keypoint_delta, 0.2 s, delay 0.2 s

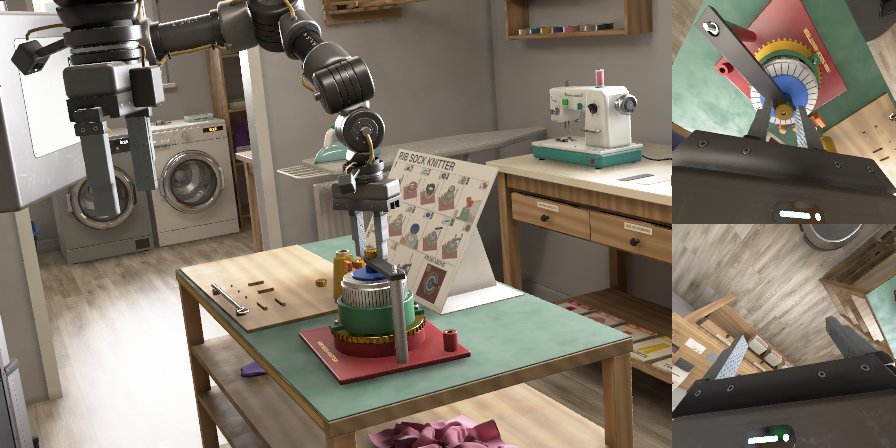R -214 130 820, 0 100 0, 8 0 100, 110. L 23 377 1451, 0 100 0, -82 0 57, 32. Base. Camera 557, -2 22 98, 99 10 0

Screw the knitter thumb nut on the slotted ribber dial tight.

R500500500 L501498499491500483507500519 B500500500
